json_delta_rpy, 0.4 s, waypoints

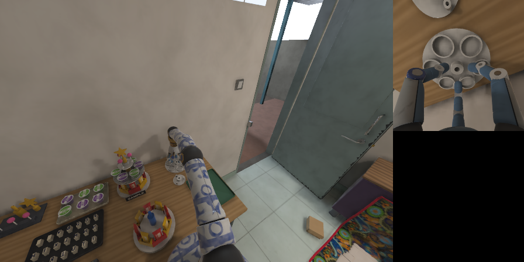R 704 -109 54, 4 2 -100, 86 51 4, 42, tips 0 -29 146, 25 15 146, -25 14 146. Base. Camera 17 107 770, 73 -42 -55, -50 -87 0

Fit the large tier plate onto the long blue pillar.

{"arm": {"position": {"x": 6.5, "y": -7.1, "z": -34.7}, "rotation": {"roll": -0.2, "pitch": -0.5, "yaw": -0.5}, "grip": 0.29, "thumb": {"thumb_x": 0.0, "thumb_y": -0.1, "thumb_z": 0.0}, "index": {"index_x": 0.1, "index_y": 0.1, "index_z": 0.0}, "middle": {"middle_x": -0.1, "middle_y": 0.0, "middle_z": -0.1}}, "base": {"forward": 0.0, "left": -0.2, "turn_left": 0.0}}
